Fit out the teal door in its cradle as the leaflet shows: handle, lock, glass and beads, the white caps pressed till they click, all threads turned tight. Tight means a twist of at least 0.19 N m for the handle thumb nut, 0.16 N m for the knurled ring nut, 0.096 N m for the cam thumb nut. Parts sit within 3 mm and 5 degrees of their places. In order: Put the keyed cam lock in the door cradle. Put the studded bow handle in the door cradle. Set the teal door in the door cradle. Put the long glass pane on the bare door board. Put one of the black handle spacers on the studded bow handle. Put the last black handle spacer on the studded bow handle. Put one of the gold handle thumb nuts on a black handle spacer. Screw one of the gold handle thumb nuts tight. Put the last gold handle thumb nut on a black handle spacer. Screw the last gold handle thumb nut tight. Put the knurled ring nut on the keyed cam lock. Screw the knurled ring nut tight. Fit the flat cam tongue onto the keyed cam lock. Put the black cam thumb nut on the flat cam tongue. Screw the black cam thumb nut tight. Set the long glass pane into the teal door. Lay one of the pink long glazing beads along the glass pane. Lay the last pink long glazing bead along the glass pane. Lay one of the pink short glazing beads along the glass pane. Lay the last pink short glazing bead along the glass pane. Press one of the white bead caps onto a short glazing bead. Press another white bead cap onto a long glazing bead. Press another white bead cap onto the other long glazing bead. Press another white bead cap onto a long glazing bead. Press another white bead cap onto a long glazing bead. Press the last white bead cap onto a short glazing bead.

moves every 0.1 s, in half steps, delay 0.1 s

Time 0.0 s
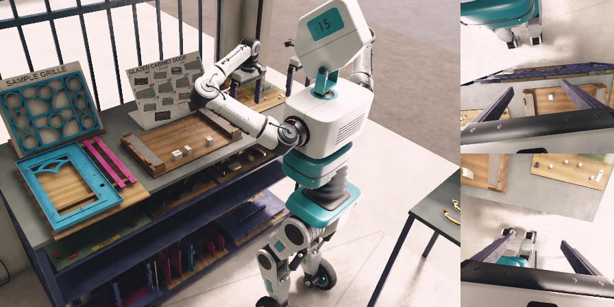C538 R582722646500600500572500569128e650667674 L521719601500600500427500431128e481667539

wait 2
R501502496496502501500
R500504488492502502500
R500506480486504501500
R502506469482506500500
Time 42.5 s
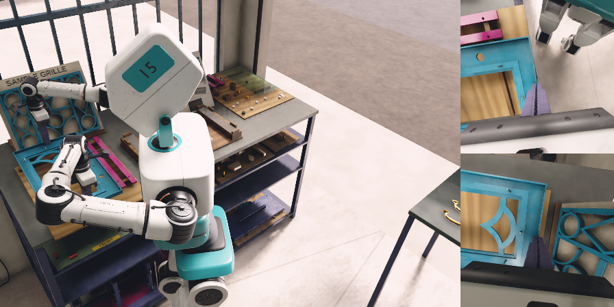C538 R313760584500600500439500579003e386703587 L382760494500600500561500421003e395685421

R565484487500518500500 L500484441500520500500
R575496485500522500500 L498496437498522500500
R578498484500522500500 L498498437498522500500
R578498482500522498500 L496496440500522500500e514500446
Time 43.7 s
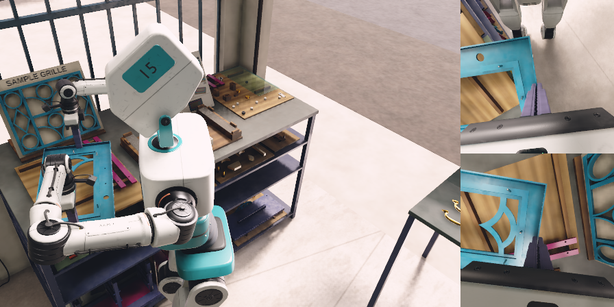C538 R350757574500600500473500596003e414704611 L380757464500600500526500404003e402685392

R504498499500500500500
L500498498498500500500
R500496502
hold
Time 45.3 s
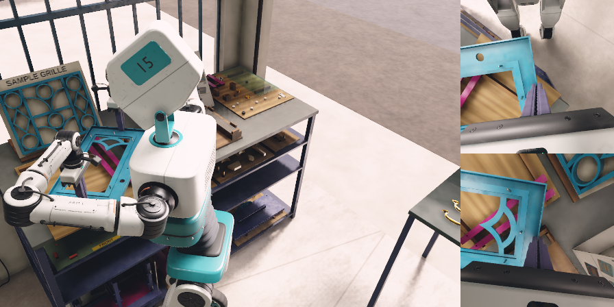C538 R390757610500600500510500600003e458704624 L378757497500600500490500400003e376685419

B500500420
L500498500500500500500 B500500419
R502496502 B500500419
B500500419
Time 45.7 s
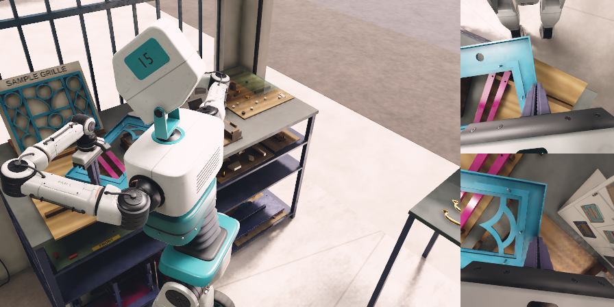C538 R422757627500600500534500594003e492704623 L384757519500600500466500406003e363685444

B500500420
B500500423
B500500427
L499496496 B500500431
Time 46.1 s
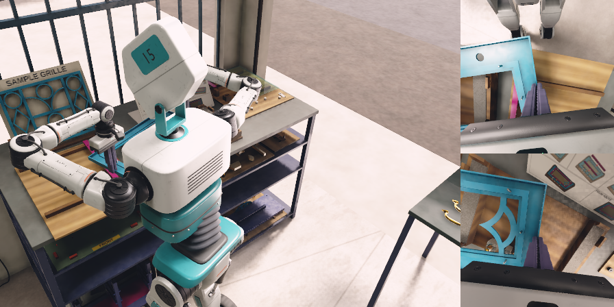C538 R458757635500600500555500583003e525704614 L395757540500600500445500417003e356685472

B500500435
R500496500 B500500441
B500500448
B500500456
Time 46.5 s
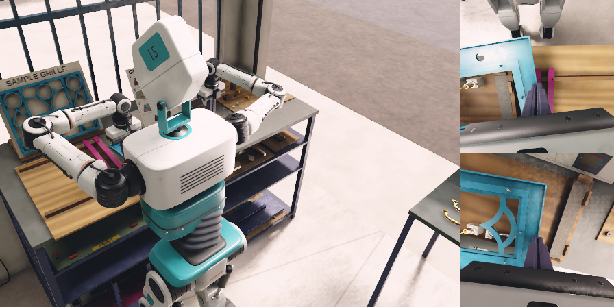C538 R486757635500600500570501572003e549704602 L406757554500600500430500429003e356685496

R500496500 B500500463
R498496500 B500500471
B500500480
L498498498 B500500489
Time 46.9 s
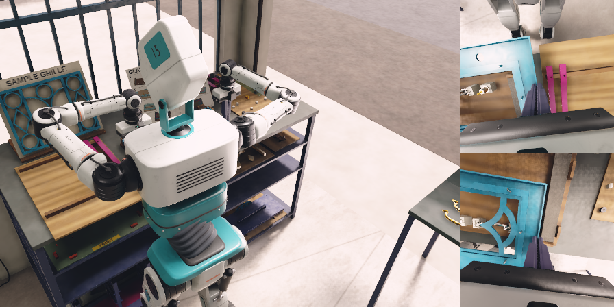C538 R502757633500600500577501564003e562704592 L414757560500600500423500436003e358685509

R498496500 L497498496
hold
hold
hold
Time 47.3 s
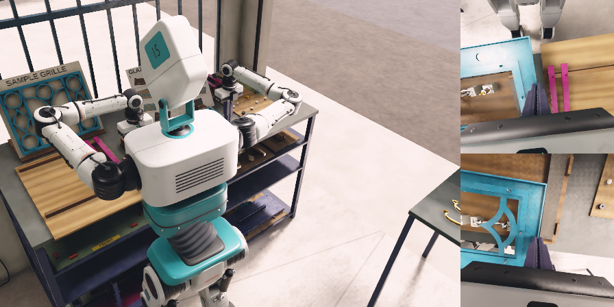C538 R503757633500600500578500563003e564704591 L414757561500600500422500437003e358685511

R496500519 L496500519500500500500
R488502543 L490502541
R483504558500498500500 L486504554500498500500
R482504565 L487504560
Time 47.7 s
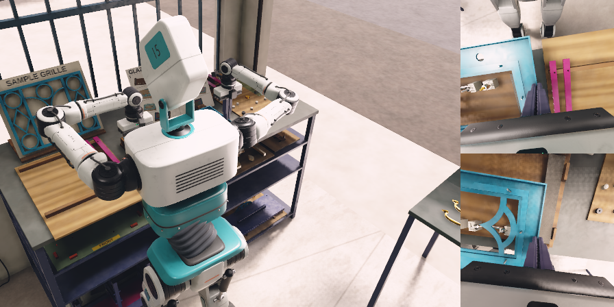C538 R501758639500600499577501563003e561705593 L413757566500600499423500437003e359686513

R484502564 L486504562
R482504565 L486506562
R482504563 L485506560500498500500
R484502560502500500500 L487504556
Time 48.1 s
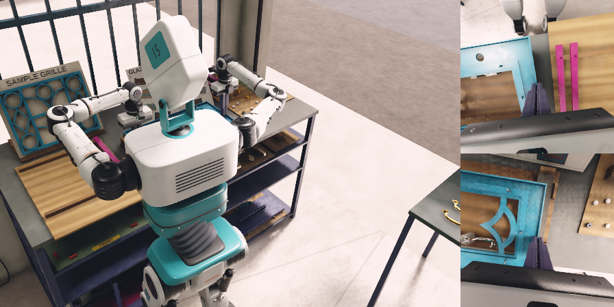C538 R498760653500600499577501564003e550707599 L410759580500600499423500436003e364688519

R487500549 L489502545
R491500535504500501500 L492500532
R497498517 L497498517502500502500
R499496506 Le502494500
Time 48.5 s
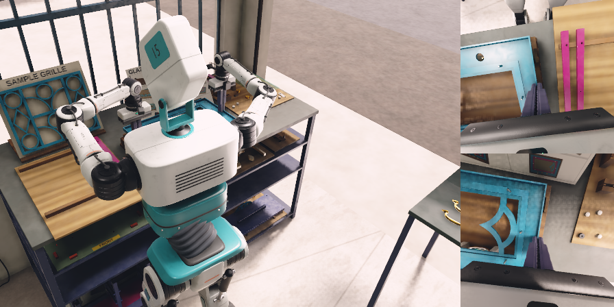C538 R495761662500600499576501565003e540707603 L408760589500600499424500436003e370691524

R500496500
hold
hold
R500498498 L500498498
R500502498500500500500 L500502498
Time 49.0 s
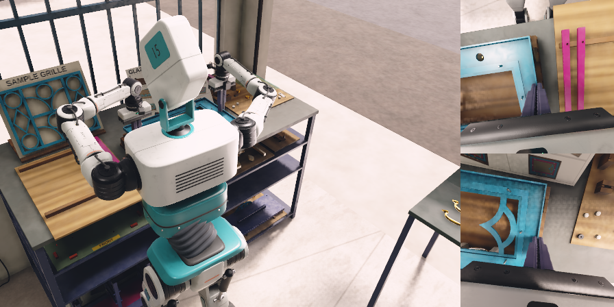C538 R495761662500600500576500565003e540707603 L408760589500600500424500435003e370690524

R500504498 L502506498
R500506500 L502508498
R500508500 L500508500
R500508498 L500508500
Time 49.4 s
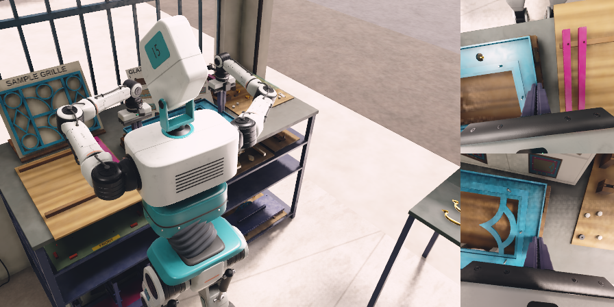C538 R495762662500600500576500565003e540707603 L408762589500600500424500435003e370691524

R502508498 L500508498
R500506498 L502508498
R500506500 L500508500
R500506500 L500508500
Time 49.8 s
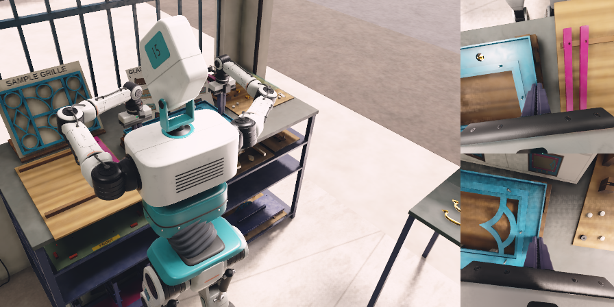C538 R495765662500600500576500565003e540708603 L408765589500600500424500435003e370692524

R500508500 L500508500
R500508498 L500508498
R500508498 L500508498
R500506498 L500508498
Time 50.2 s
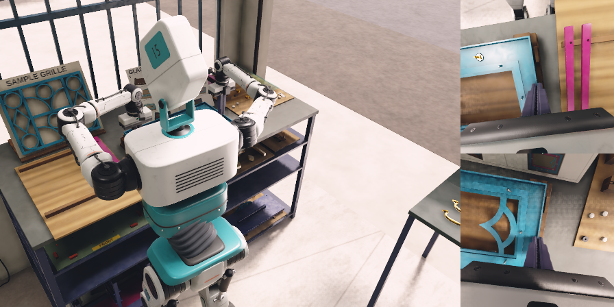C538 R495767662500600500576500565003e540709603 L408767589500600500424500435003e370694524

R500506500 L502506500
R500506500 L500506500
R500508500 L500508500
R500508498 L500508498
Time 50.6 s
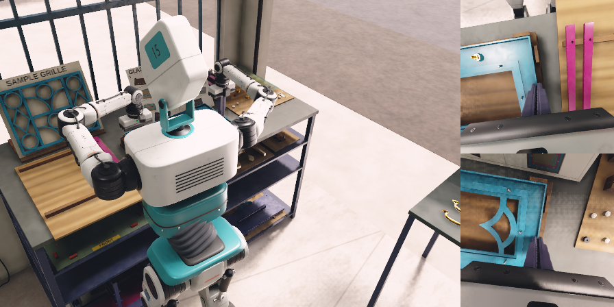C538 R495770662500600500576500565003e540710603 L408769589500600500424500435003e370695524

R500508498 L500508498
R500506498 L500508498
R502504500 L502506500
hold
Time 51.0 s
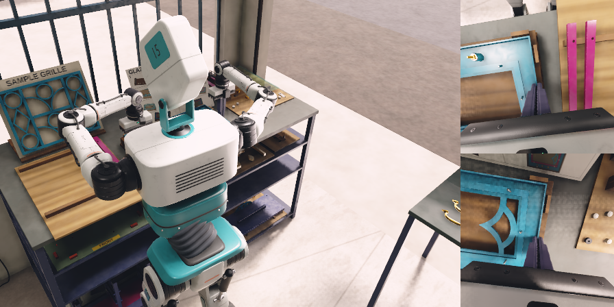C538 R495771662500600500576500565003e540711603 L408771589500600500424500435003e370696524

hold
R500498500 L500498500
hold
hold
hold
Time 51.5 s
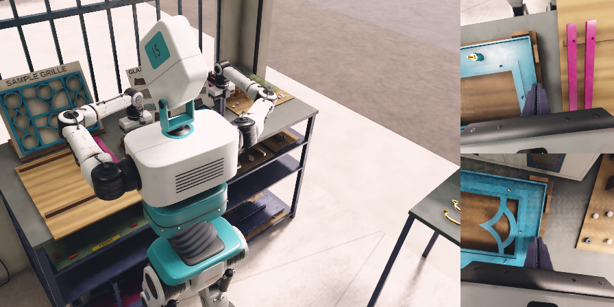C538 R495771662500600500576500565003e540711603 L408771589500600500424500435003e370696524

R500496500500500500500
hold
hold
hold
R500500500500500500525 L500500500500500500525
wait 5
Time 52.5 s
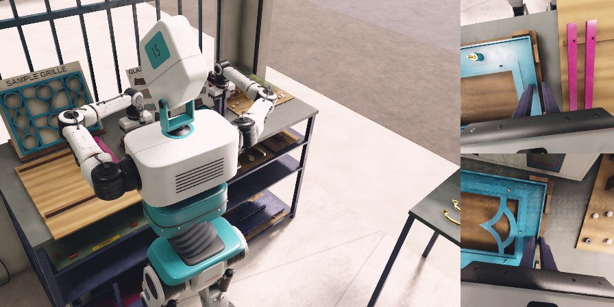C538 R495771662500600500576500565024e540711603 L408771589500600500424500436028e370696524

R500496498500498500540 L500496498500502500540
R497478495500494500540 L499482494500512500540
R489458488500486500540 L494468491500526500540
R462434465498466502529 L489458486502548500527
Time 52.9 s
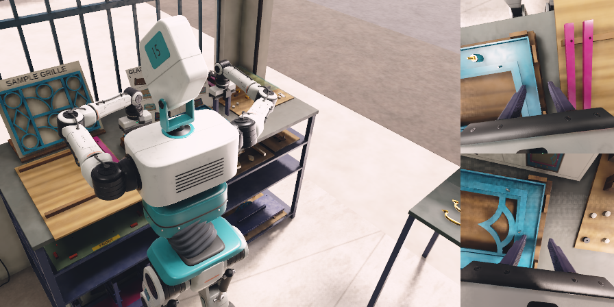C538 R496770663501600501576499565066e541710603 L408769588500600500421500438068e369695524

R442422442497452505500 L482450481504566499500
R435444431499446504500 L477450476504578501500
R427476423499444504500 L476458474504584501500e467478466
R422494414499444504500 L469474467504584499500
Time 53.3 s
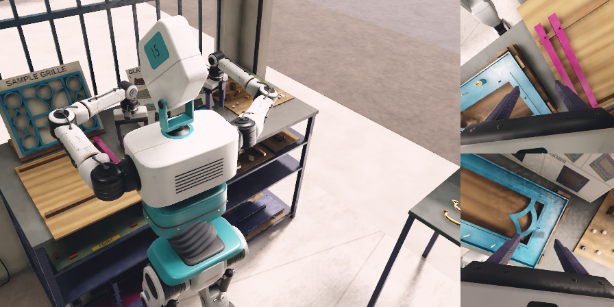C538 R486756653499600501552500585095e541707603 L404759584500600503402501480095e364692519

R417496411497446505500 L463488456504584499500
R415498411497446505500e475506507 L460496453502586500500
R417500413499446504500e467504509 L460500455502584498500
R419500412499446504500e457504511 L465500458502574498500
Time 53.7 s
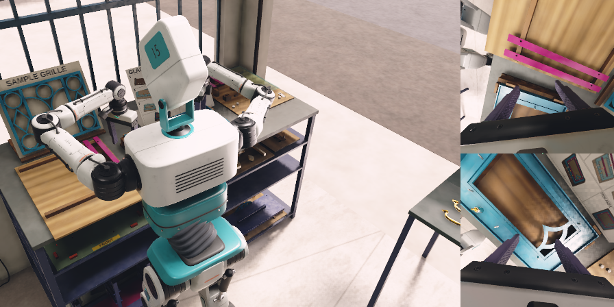C538 R468755634496600500513501599095e537709604 L397756576503600505410500543095e355691509

R419500412498446502500e447506511 L470500463502562500500
R420500414499448504500e439508510 L478500472502546500500
R422500416499450504500e438504508 L484500483502532498500
R430500424499454504500 L492500491500516500500
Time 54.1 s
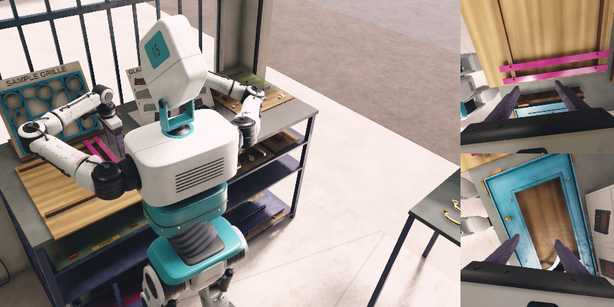C538 R451755615494600498473501596095e526710606 L390756568506600505440500580095e348693500

R440498436499460504500
R458500453498472502500
R471500469498482502500e476490501
R485500485
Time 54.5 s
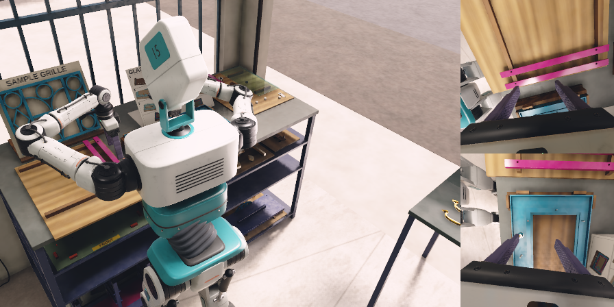C538 R438755601493600495446500584095e514711607 L389756567507600505446500584095e348694498

R495500495500496500500
hold
hold
hold
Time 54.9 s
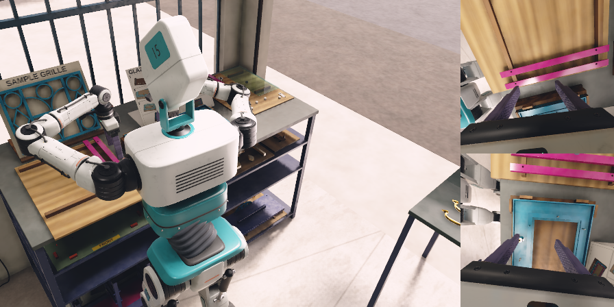C538 R436755599493600495442500581095e513709607 L389756567507600505445500584095e348693498

B500500504
B500500510
R500500500 B500500516
B500500522
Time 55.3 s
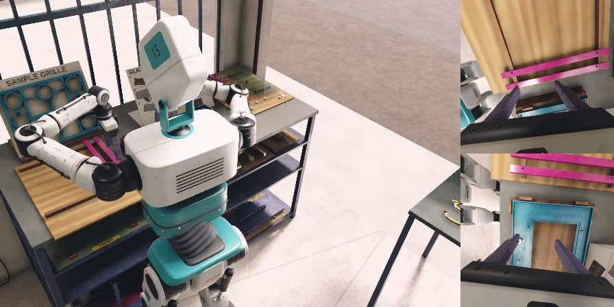C538 R434755598493600495440500580095e511709607 L388756565507600505444500583095e348693497

B500500528
L500500498 B500500535
R498500498 B500500541
B500500546
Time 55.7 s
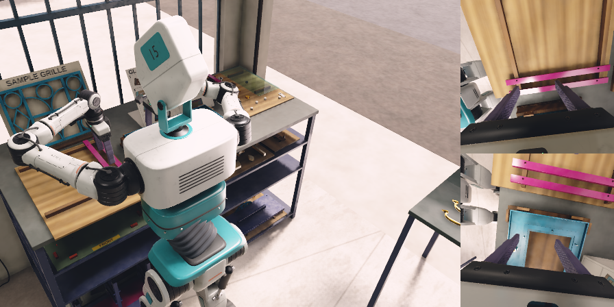C538 R424755594494600494433500574095e501709610 L381756557506600505436500577095e347693486

B500500551
B500500556
B500500561
L498500498 B500500565
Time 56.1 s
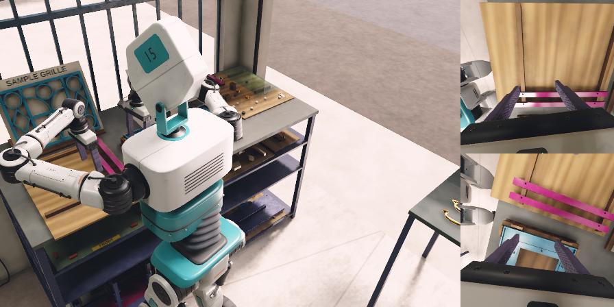C538 R406755585495600493422500563095e481709613 L370756541505600506425500566095e348693467

B500500569
B500500572
B500500576
B500500578
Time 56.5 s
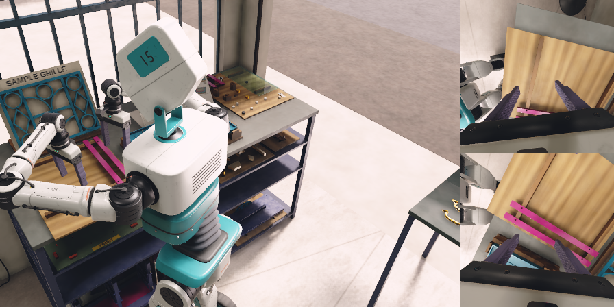C538 R387755568496600492411500545095e454709612 L360756518504600507412500548095e355693441

B500500580
B500500582
R500500498 B500500584
B500500584
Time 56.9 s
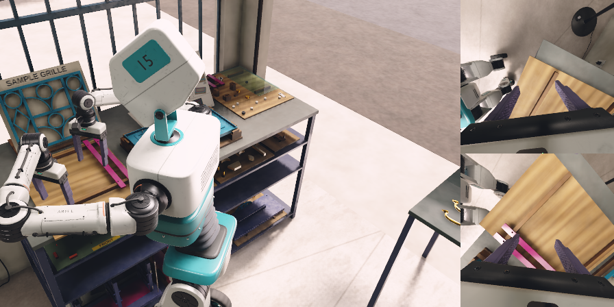C538 R369755544499600491402500521095e424709604 L356756489502600508403500525095e369693414

B500500584
B500500584
B500500584
B500500582
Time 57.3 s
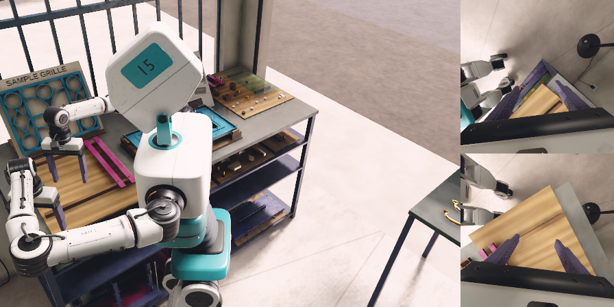C538 R358756516501600491400500496095e396709587 L359756459500600508400500500095e391693390

B500500580
B500500578
B500500576
B500500573
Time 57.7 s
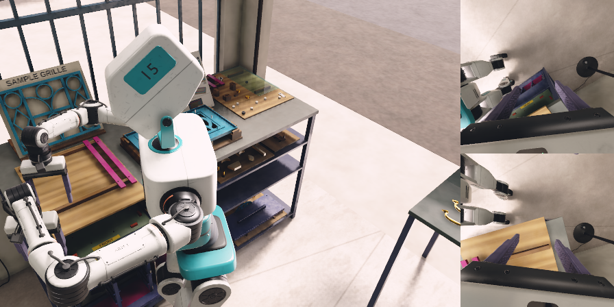C538 R354756487503600492404500472095e373709565 L369756432498600508403500475095e417693373

B500500569
B500500565
R498498502 B500500561
B500500556
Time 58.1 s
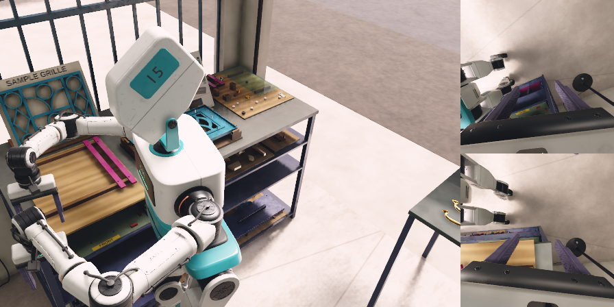C538 R356755462504600493412500452095e358709542 L382756412496600508410500456095e442693363

B500500551
B500500546
B500500540
L498500502 B500500534
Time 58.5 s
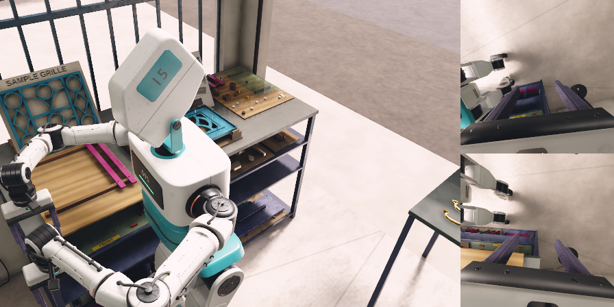C538 R361755445505600493420500440095e351709523 L394756399495600507418500443095e462693360

B500500528
B500500522
B500500516
R498502502 B500500510
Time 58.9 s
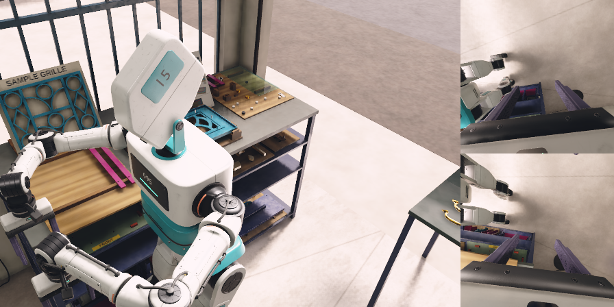C538 R364755436506600494425500434095e348709512 L401756393495600506423500436095e473693360

hold
hold
hold
hold
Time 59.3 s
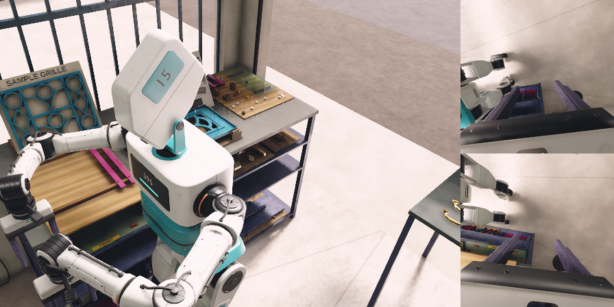C538 R364755435506600494426500433095e347709511 L402756393495600506424500436095e475693360

hold
B499500500
B495500500
B490500500
B484500500
B479500500
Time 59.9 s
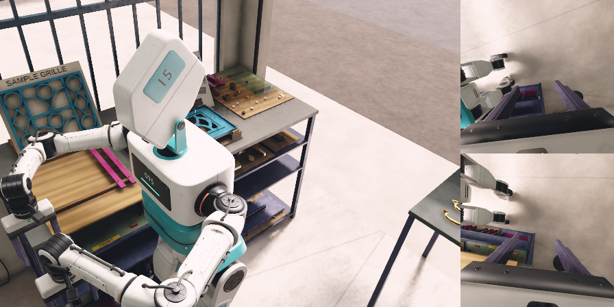C538 R366756437506600494426500433095e349709512 L403756394495600506424500436095e477693361

B474500500
B470500499
B465500499
B460500500
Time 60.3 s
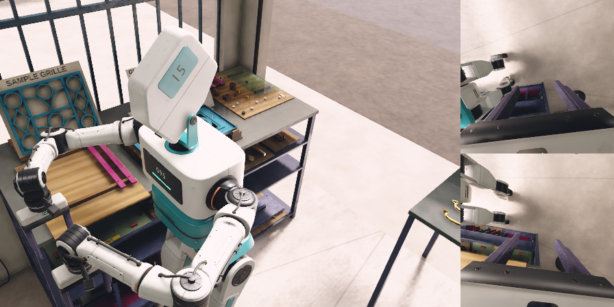C538 R374756444506600494426500433095e357709519 L412756401495600506423500436095e485693368

B456500500
B453500499
B449500499
B445500499
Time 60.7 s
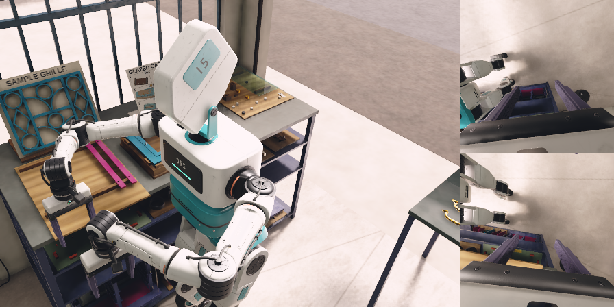C538 R388756457506600494426500433095e371709532 L426756414495600506423500436095e499693381

B441500500
B438500500
B436500499
B433500499
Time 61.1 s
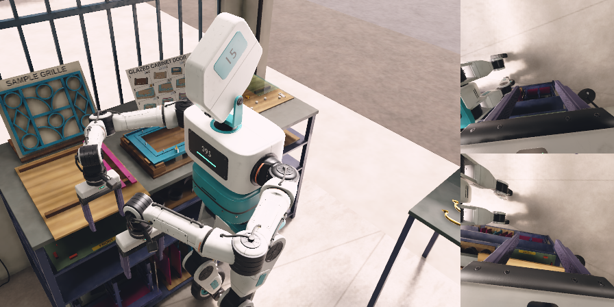C538 R408756473506600494426500433095e391709549 L445756431495600506423500436095e518693397

B431500499
B430500499
B428500499
B427500499
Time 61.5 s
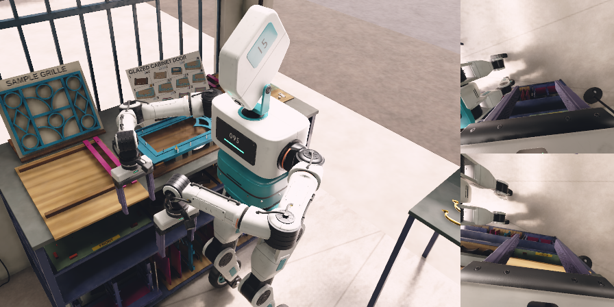C538 R430755493506600494426500433095e414709569 L467756451495600506423500436095e540693417

B426500499
B426500499
B426500499
B426500499
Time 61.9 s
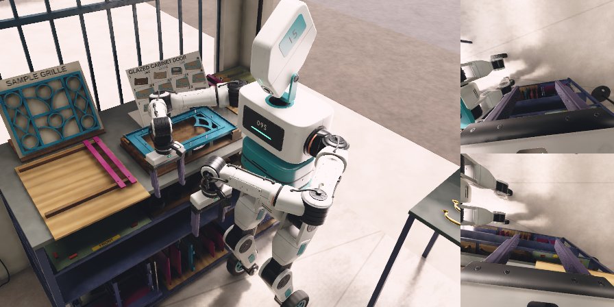C538 R454755515506600494425500433095e438709590 L492756472495600506423500436095e564693438

B427500499
B428500500
B430500500
B431500499
